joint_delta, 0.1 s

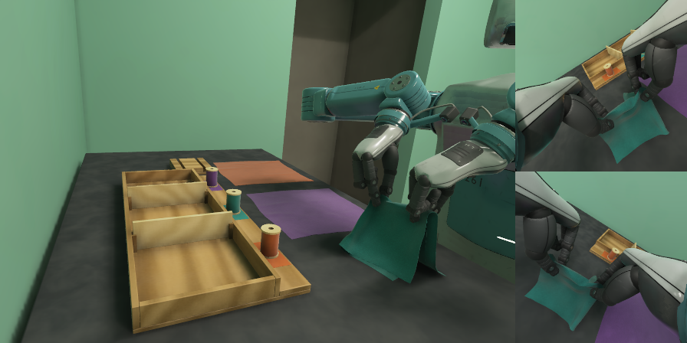R joints 104 28 -79 127 55 -90 99, 490 -11 895, 0 26 -96, 100 4 1, 0, tips 16 33 124, 17 49 125, 6 44 67. L joints 88 36 -60 133 53 -98 86, 489 72 896, 0 -26 -97, -100 3 0, 1, tips 16 -27 124, 18 -42 122, 6 -44 67. Torso joints 142. Base. Camera 907 396 1087, -39 -88 -28, -92 39 7

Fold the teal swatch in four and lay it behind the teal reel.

R547492546474572476475500t500502500i500497499m500500500 L564480535472573466497499t500497499i500501500m500500500 B500500500
